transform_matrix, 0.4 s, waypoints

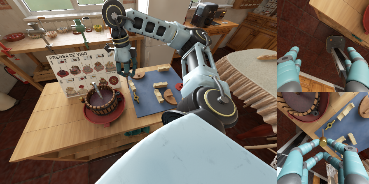R 380 -256 293, -14 -5 -99, 35 -94 -1, 13, tips 19 -14 130, 19 15 131, -19 5 127, -19 -5 127. L 329 307 344, 0 0 -100, 0 -100 0, 112, tips 19 66 131, 19 -66 131, -19 -66 131, -19 66 131. Base. Head -44 52. Camera 107 -52 585, 44 -43 -79, -69 -72 0
right matrix: 0.927 0.348 -0.140 0.380 0.345 -0.937 -0.047 -0.256 -0.147 -0.005 -0.989 0.293; gripper: 0.013; thumb: 0.019 -0.014 0.130; index: 0.019 0.015 0.131; middle: -0.019 0.005 0.127; ring: -0.019 -0.005 0.127
left matrix: 1.000 0.000 -0.002 0.329 0.000 -1.000 0.001 0.307 -0.002 -0.001 -1.000 0.344; gripper: 0.112; thumb: 0.019 0.066 0.131; index: 0.019 -0.066 0.131; middle: -0.019 -0.066 0.131; ring: -0.019 0.066 0.131
base: 0.000 0.000 0.000
head: -0.768 0.908

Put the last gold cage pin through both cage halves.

right matrix: 0.793 0.595 -0.129 0.423 0.590 -0.803 -0.082 -0.210 -0.152 -0.011 -0.988 0.317; gripper: 0.000; thumb: 0.019 0.008 0.120; index: 0.019 -0.018 0.112; middle: -0.019 -0.017 0.113; ring: -0.019 0.016 0.114
left matrix: 1.000 0.000 -0.001 0.328 0.000 -1.000 -0.001 0.308 -0.001 0.001 -1.000 0.344
